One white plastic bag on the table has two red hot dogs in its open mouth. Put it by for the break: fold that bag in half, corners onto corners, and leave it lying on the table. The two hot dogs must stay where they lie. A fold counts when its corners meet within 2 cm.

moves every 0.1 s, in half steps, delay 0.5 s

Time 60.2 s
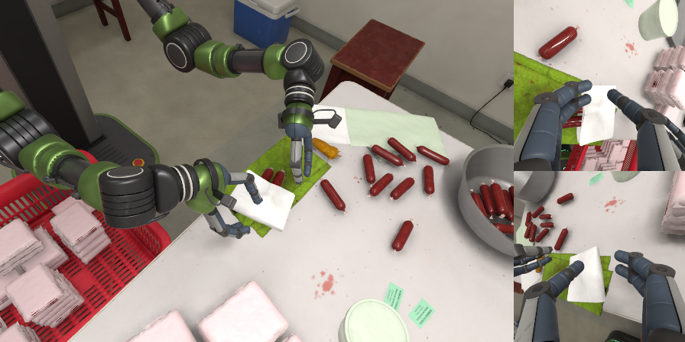C554 R516641324569572499457540419044t500469646i512530647m488530647e403638356 L545645349516582446466453419022t500520646i512481647m488481646e474633441

L480502517
L480496521
L481492523
L482492525
L484490524
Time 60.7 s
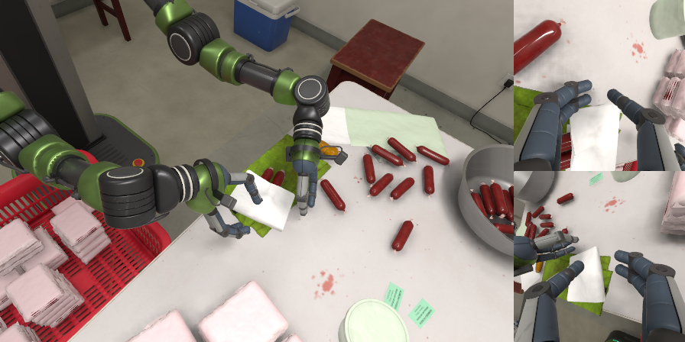C554 R516641324569572499457541419044t500469646i512530647m488530647e403638356 L549658340514583446466453419022t500520646i512481647m488481646e477625436

L486492523
L489494516
hold
hold
hold
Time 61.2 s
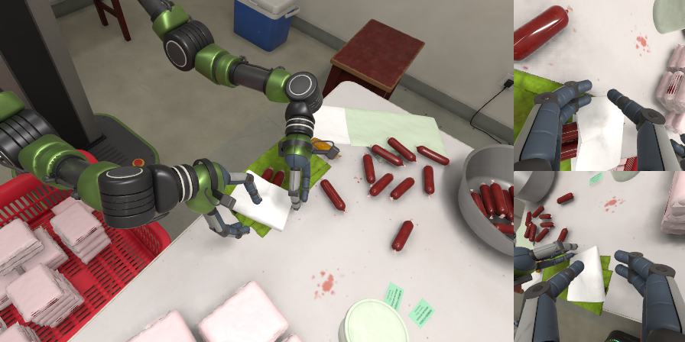C554 R516641324569572499457541419044t500469646i512530647m488530647e402639356 L545658344514583446466453419022t500520646i512481647m488481646e474632439

L495486503501500497500
L490470506501502494500
L481444512503504486500
L473428517507510477500
L466428521510514470500
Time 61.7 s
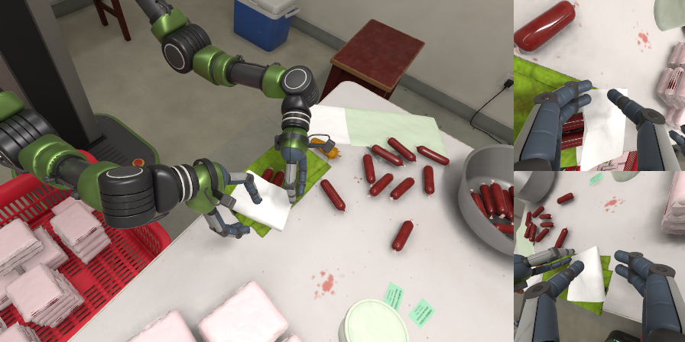C554 R516641324569572499457541419044t500469646i512530647m488530647e402638356 L543657347514583446466453419022t500520646i512481647m488481646e472636441

L461440521514518466500
L460462520516520464500
L459478521517522463500
L459492521517522463500
L456502520517522463500
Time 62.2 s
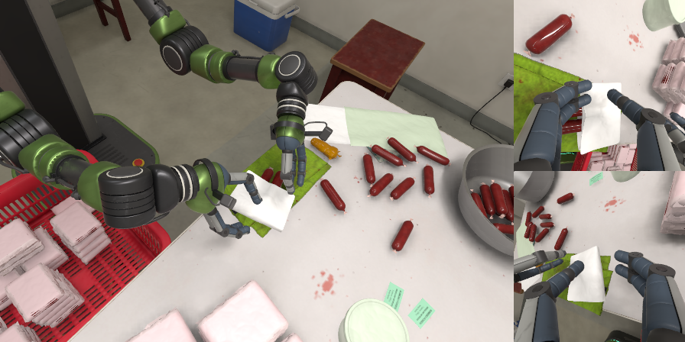C554 R516641324569572499457541419044t500469646i512530647m488530647e402639356 L541648349520583448459459419022t500520646i512481647m488481646e471637441

L453510519517520463500
L452516520517520463500
L450516519517520463500
L450514519517522463500
L448508518520522467500
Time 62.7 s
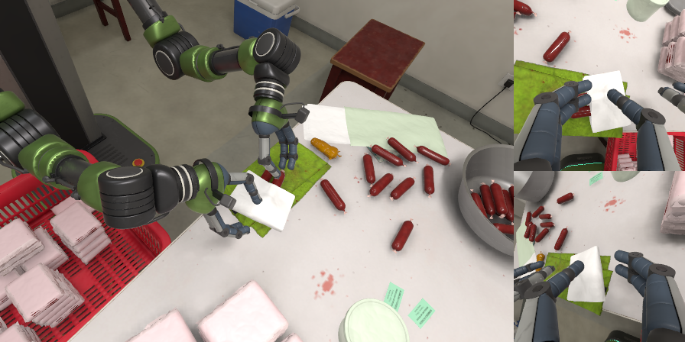C554 R516641324569572499457541419044t500469646i512530647m488530647e403638356 L532642354535581453438482423022t500520646i512481647m488481646e466641440

L448504518523520469500
L448498515526520470500
L450494514526520470500
L453490512527520472500
L455492511529520471500
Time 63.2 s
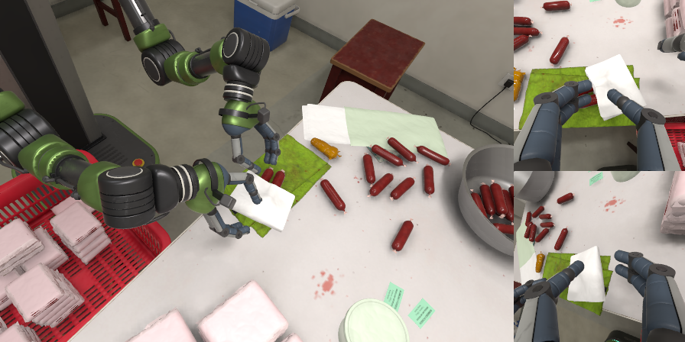C554 R516641324569572499457541419044t500469646i512530647m488530647e403638356 L523645358550575456426511434022t500520646i512481647m488481646e457649442

L463496509529520471500
L468504506529520471500
L477516500527520472500
L483528496526520470500
L495546491526520470500
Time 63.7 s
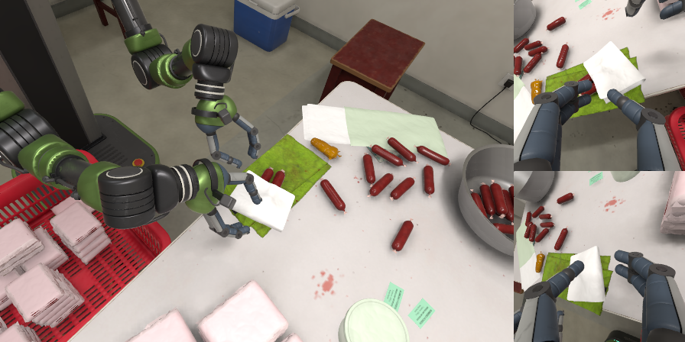C554 R516641324569572499457541419044t500469646i512530647m488530647e403638356 L512644361560570462423539450022t500520646i512481647m488481646e449653441

L504560488525518473500
L513562487517512482500
L516558488
L523536488
L529520487
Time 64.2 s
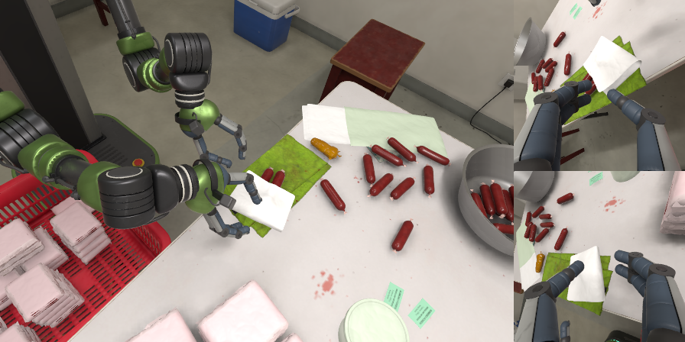C554 R516641324569572499457541419044t500469646i512530647m488530647e403638356 L507647361570563466428564473022t500520646i512481647m488481646e443655439

L534504486
L533498485
L529496487
L526496489
L517496494
